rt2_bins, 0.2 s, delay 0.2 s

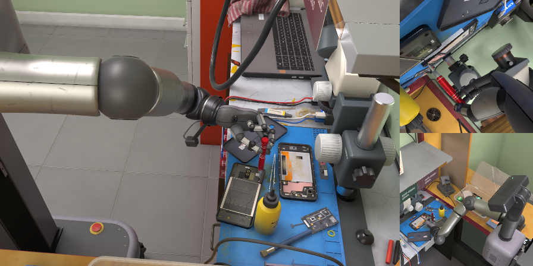R 564 -17 113, 47 -88 -3, 88 47 -6, 6, tips 11 30 104, 19 48 106, 4 47 106, -9 36 46. Camera 487 -531 654, -6 71 -70, 100 9 0

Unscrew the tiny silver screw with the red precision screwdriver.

0 128 128 129 128 129 148 255 128 128 128 128 128 128 128 128 128 128 128 128
